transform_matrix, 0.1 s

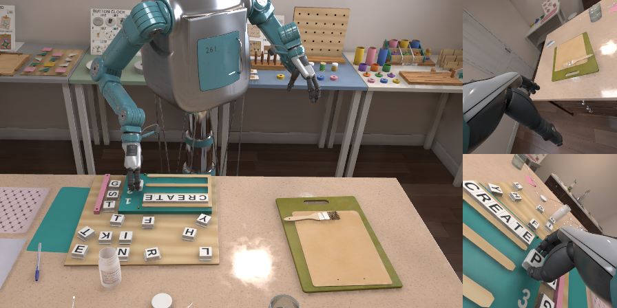R 194 -429 63, 1 0 -100, 78 -63 1, 32, tips 15 24 124, 21 70 125, 4 71 126. L 368 180 289, 0 0 -100, -100 0 0, 96, tips 15 12 123, 21 -106 124, 4 -106 125. Base. Camera 1261 -1027 960, -60 59 -54, 67 74 5
right matrix: 0.628 0.778 0.006 0.194 0.778 -0.628 -0.003 -0.429 0.001 0.006 -1.000 0.063; gripper: 0.032; thumb: 0.015 0.024 0.124; index: 0.021 0.070 0.125; middle: 0.004 0.071 0.126
left matrix: 0.000 -1.000 -0.001 0.368 -1.000 0.000 0.000 0.180 0.000 0.001 -1.000 0.289; gripper: 0.096; thumb: 0.015 0.012 0.123; index: 0.021 -0.106 0.124; middle: 0.004 -0.106 0.125
base: 0.000 0.000 0.000

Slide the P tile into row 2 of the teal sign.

right matrix: 0.628 0.778 0.003 0.193 0.778 -0.628 -0.001 -0.428 0.001 0.003 -1.000 0.062; gripper: 0.017; thumb: 0.015 0.034 0.122; index: 0.021 0.064 0.124; middle: 0.004 0.066 0.124
left matrix: 0.000 -1.000 0.000 0.368 -1.000 0.000 0.000 0.180 0.000 0.000 -1.000 0.290
